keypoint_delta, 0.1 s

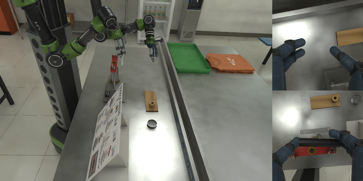R -52 502 984, 33 94 0, 0 0 -100, 64, tips 0 -42 145, 12 30 145, -12 49 146. L 157 622 1136, 28 96 -7, -25 0 -97, 48, tips 0 33 145, 12 -32 147, -12 -32 147. Base. Camera 853, 3 63 77, 100 -5 0

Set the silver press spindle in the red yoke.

R458488525502504473496499503t500515498i500500500m500478498 L500500500499500496501500505t500499500i500500500m500500500 B500500500
